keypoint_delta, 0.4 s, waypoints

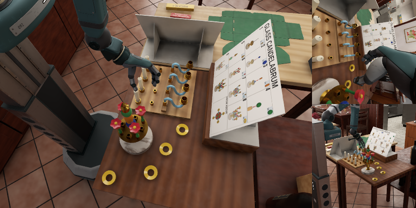R -68 558 422, 10 91 -40, 92 7 37, 58, tips 15 10 125, 24 84 126, 6 83 125. Base. Camera 799, -4 86 52, 100 5 0

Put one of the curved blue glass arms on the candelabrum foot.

R631522509412492590398525547t500504500i500497500m500497500 B500500500
